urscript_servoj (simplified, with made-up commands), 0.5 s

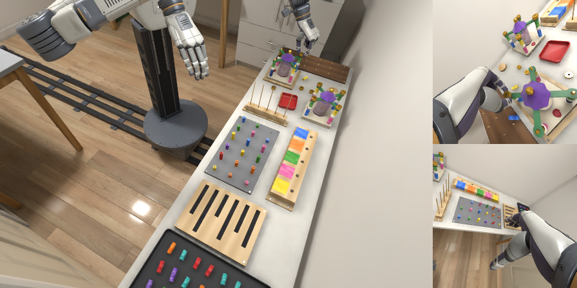R joints 90 46 -69 123 -115 97 -110, 504 -148 1089, 0 0 -100, 100 0 0, 96, tips 15 -12 123, 21 106 124, 4 106 125, -13 107 122, -28 104 102. L joints 80 85 -91 113 59 -52 46, 512 423 918, 0 0 -100, -99 -11 0, 6, tips 14 -32 124, 15 -62 125, 6 -45 62, -10 -43 56, -22 -41 51. Torso joints 675. Base. Camera 1014 -471 1517, -44 38 -81, 61 79 4
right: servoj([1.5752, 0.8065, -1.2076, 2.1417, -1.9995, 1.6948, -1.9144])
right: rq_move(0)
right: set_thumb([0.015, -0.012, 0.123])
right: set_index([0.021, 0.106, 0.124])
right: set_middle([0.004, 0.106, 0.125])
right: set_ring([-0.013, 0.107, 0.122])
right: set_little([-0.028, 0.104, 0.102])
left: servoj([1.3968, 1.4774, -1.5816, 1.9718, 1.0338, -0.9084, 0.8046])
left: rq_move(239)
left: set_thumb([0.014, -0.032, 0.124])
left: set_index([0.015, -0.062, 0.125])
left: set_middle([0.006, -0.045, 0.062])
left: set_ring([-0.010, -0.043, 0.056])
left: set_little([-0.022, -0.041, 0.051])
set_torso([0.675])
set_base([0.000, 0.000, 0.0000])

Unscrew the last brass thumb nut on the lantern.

right: servoj([1.5774, 0.8054, -1.2062, 2.1400, -1.9970, 1.6966, -1.9152])
left: servoj([1.4761, 1.2025, -1.6468, 1.9368, 0.8739, -1.6434, 1.9172])
left: rq_move(255)
left: set_thumb([0.017, -0.049, 0.119])
left: set_index([0.018, -0.047, 0.120])
left: set_ring([-0.010, -0.044, 0.055])
left: set_little([-0.021, -0.041, 0.051])
set_torso([0.674])
set_base([0.000, 0.000, 0.0003])
